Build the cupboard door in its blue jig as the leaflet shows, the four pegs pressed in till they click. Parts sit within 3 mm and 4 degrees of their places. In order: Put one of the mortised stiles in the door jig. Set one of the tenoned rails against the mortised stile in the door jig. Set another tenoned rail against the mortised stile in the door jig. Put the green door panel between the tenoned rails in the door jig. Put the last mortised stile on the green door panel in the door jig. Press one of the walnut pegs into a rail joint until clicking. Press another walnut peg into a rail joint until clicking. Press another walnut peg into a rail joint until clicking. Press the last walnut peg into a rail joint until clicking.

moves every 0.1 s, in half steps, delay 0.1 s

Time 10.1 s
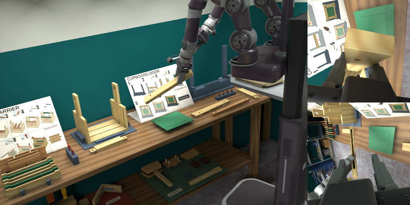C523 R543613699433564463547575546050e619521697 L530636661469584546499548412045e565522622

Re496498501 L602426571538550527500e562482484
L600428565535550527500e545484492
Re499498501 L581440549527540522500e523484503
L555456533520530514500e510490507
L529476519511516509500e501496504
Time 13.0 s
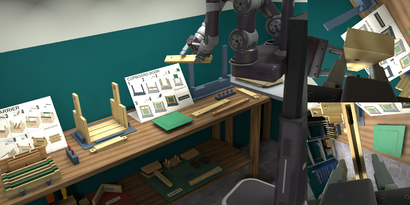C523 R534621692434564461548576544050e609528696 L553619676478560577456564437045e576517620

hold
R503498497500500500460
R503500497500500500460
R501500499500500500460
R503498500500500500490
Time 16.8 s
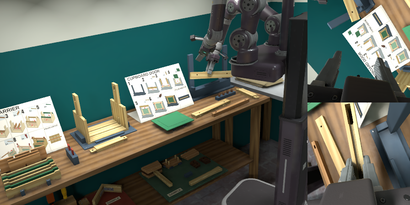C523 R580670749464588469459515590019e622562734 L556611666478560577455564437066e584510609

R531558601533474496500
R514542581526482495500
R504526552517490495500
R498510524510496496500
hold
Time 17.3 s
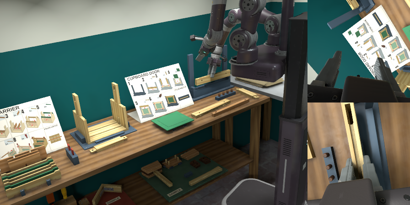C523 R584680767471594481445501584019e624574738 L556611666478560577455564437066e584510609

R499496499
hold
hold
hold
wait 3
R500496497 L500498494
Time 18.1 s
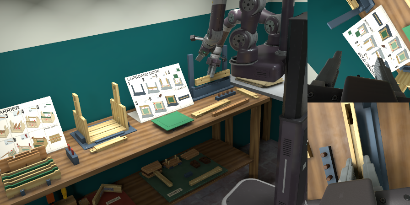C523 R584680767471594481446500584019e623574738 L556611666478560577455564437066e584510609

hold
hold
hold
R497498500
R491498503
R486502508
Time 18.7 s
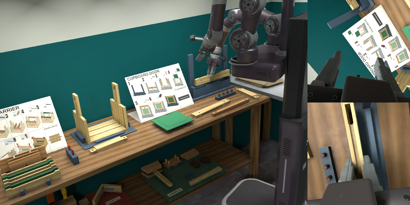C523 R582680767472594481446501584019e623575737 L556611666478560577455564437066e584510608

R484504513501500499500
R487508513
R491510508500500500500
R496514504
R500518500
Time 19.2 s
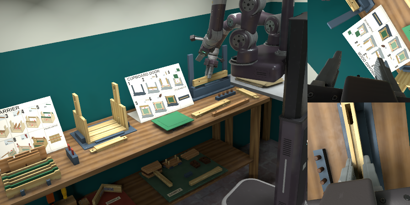C523 R580683770472594481445501584019e622582737 L556611666478560577455564437066e584510608

R501520499
R501518499
R500514497
R500508497
R501502499
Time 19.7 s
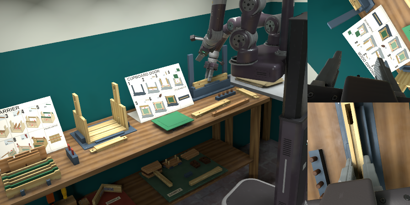C523 R580688770472594481446501584019e622587737 L556611666478560577455564437066e584510608

hold
hold
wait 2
R501500499500500500523
R503498497
hold
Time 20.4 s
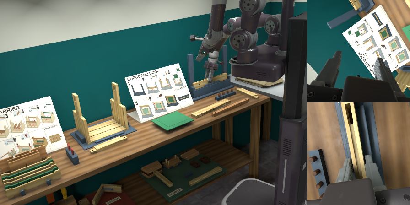C523 R580688770472594481446501584042e622587737 L556611665478560577455564437066e584510608

hold
R500496497
hold
hold
hold
R503488497
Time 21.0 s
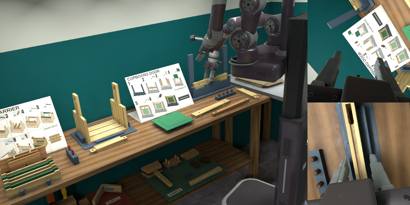C523 R580688770472594481446501584042e622586737 L556611665478560577455564437066e584510608

R503474494
R504454493500502497500
R507440490499506496526
R516434487496516490500
R527438482493530482500
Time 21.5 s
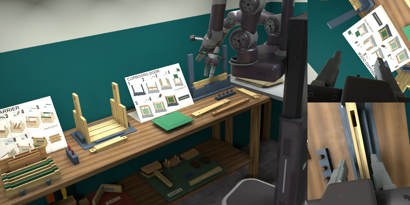C523 R582676768474595482451503587068e622573737 L556611666478560577455564437066e584510608

R546448475489542474500
R563462470488550470500
R581478466488554464500
R594492462489554463500
R605504456489554463500
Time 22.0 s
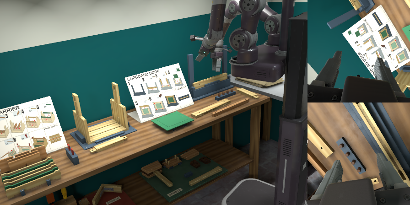C523 R599668761492598481495519598068e625558735 L556611665478560577455564437066e584510609

R611512453491554462500
R615520455491552462500
R618528455491552462500
R617538453491554462500
R614544456491556462500
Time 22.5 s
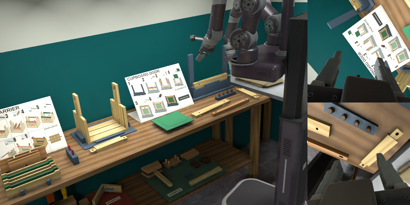C523 R628674750513595471547520586068e633558738 L556611665478560577455564437066e584510609

R607552458492556463500
R597558462492556463500
R580562467491554467500
R561564471492550472500e534578529 Le501500499
R540552478493538479500
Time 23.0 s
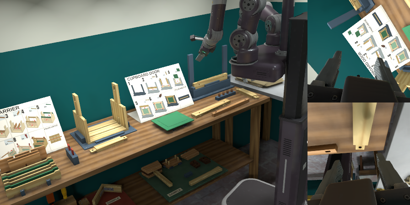C523 R650689741522586454586505551068e644575745 L556611666478560577455564437066e584510608

R521534485496526484500
R507516493
R501504496500504497500
R500498497
hold
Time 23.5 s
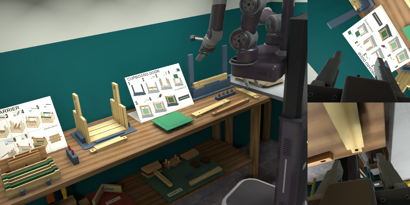C523 R653694740522584450591500541068e645581746 L556611666478560577455564437066e584510608

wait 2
R499506496
R499516493
R497530491
R496538490
R497542489
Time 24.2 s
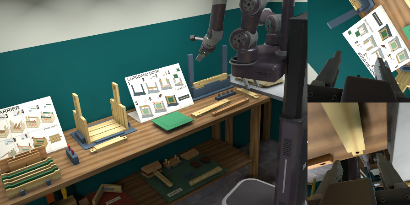C523 R653699739522583450591500541068e645587745 L556611666478560577455564437066e584510608

R499540487
R502536490
R503530492
R503522494
R501514496
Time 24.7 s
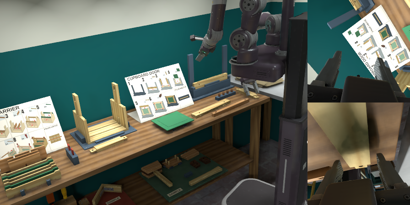C523 R653709737522583450591500541068e645596744 L556611666478560577455564437066e584510608

hold
R500500497
R500498497501500501460
R500498497501500501460
R501498499500500500460
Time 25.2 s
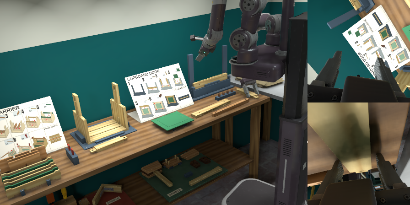C523 R653710736522584450591500541044e645597744 L556611666478560577455564437066e584510608

R501498499500500500490
R500498497500500500490
R500498497500500500490
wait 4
R500490497
R500482497
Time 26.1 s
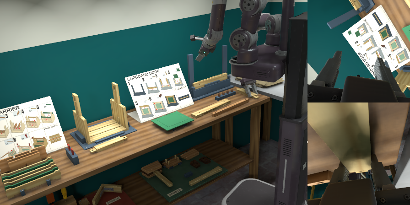C523 R653709736522584450591500541044e645596744 L556611666478560577455564437066e584510608

R501468499
R501454499
R500436500
R499424499
R500432497
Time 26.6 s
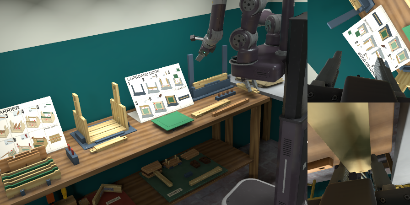C523 R653697737522584450591500541044e645582745 L556611666478560577455564437066e584510608

R500448497
R500472497
hold
hold
R501498499
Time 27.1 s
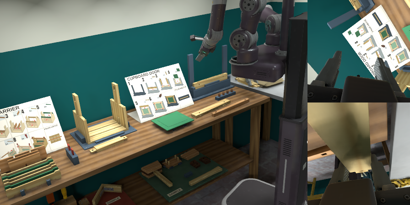C523 R653690736522584450591501541044e645576745 L556611666478560577455564437066e584510608

B500501500
B502507496
B505518489
B509531481
B513542475
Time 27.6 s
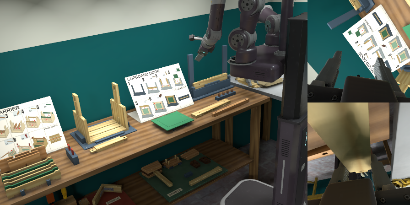C523 R651691733520584449593501538044e642576741 L553611665480560577453563438066e578510606

B516551469
R496496496501500499500 B518558465
R500498500 B519562463
B519562462
B518559464
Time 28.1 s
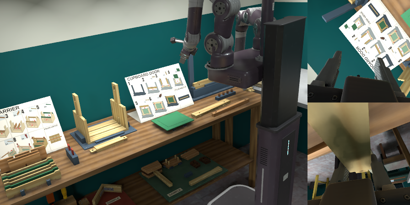C523 R636690715514584447597500526044e629576725 L529611660490560579446564445066e548510599

B516554467
B514546472
R503500499 B511535478
B507523486
B503511494
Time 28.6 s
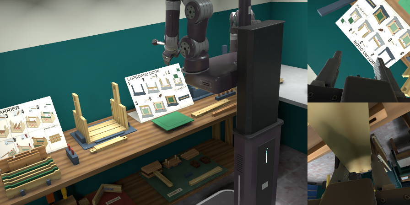C523 R624690704510584446599499517044e619576714 L512611659498560580442564450066e527510597

hold
hold
hold
hold
hold
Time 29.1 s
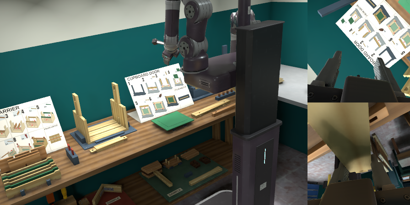C523 R625690704509584446599500517044e619576714 L514611659498560580441564450066e526510597

hold
hold
hold
R489490510511498502500
R472480523521494504500
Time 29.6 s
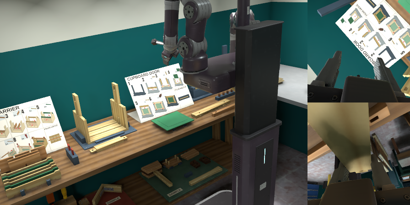C523 R623689705509586450598500518044e618575714 L513611659498560580441564450066e526510597

R449460541538488507500
R428444557550486510500
R414428567557484514500
R410422571561482516500
R416430564557484518500
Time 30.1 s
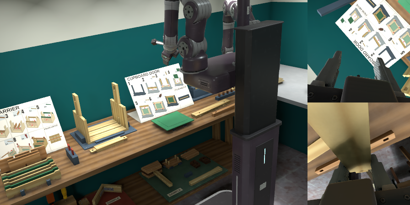C523 R605676720505599491595498530044e606551707 L513611659498560580441564450066e526510597

R428442557550486519500
R430450558548486518500
R417458562552486522500
R407468567558484528500
R410484571561482530500
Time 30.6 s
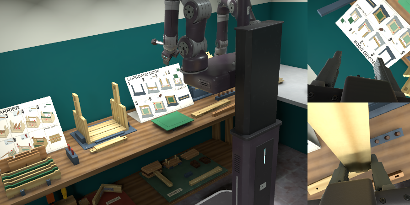C523 R585664736485592536591498541044e598543701 L513611659498560580441564450066e526510597

R417498571560482532500e476566532 Le501500498
R427512570559482534500e484594542
R439520561551484531500e492604535 Le500502500
R458520542538488526500
R475512525525494517500
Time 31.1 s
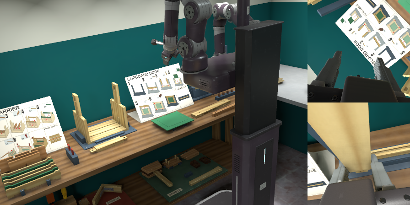C523 R567667753457560568585499553044e594564708 L513611659498560580441564450066e527510596

R490506508
R497500501505498503500
hold
hold
hold
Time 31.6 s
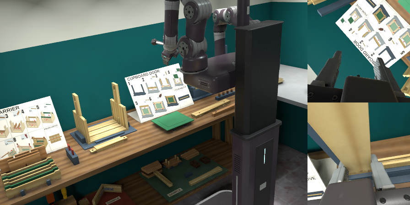C523 R565668755454554570584500555044e594568709 L513611659498560580441564450066e527510596

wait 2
R496502502499500502500
R491506506
R485512509
R484514511
R487512511
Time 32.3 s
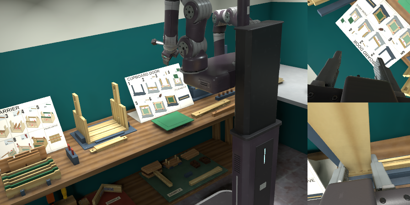C523 R563671757454554570584501555044e592571709 L513611659498560580441564450066e527510596

R492508509
R496506507
R498506503497500501500
R499506502
R499504502500500500500
